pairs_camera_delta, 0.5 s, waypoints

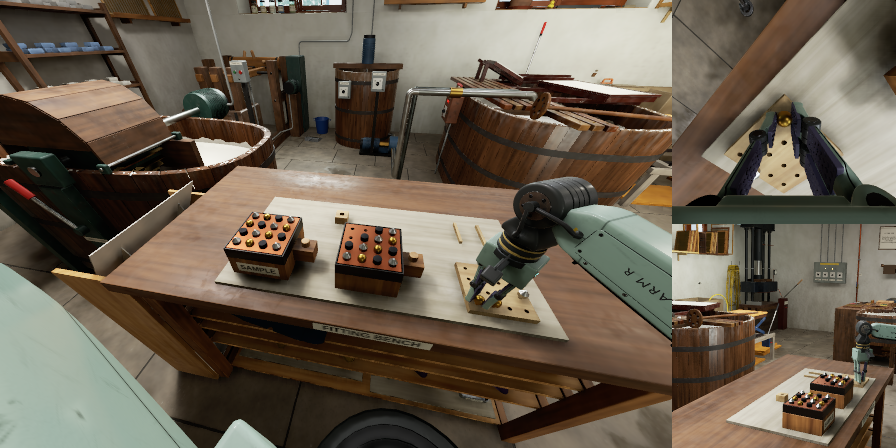R 317 157 486, 0 77 64, -57 -53 63, 18. Base. Camera 487, 0 -77 -64

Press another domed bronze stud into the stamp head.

position x=-7 y=-55 z=-40 grip=-18 | base forward=+0 left=+0 turn_left=+0.0
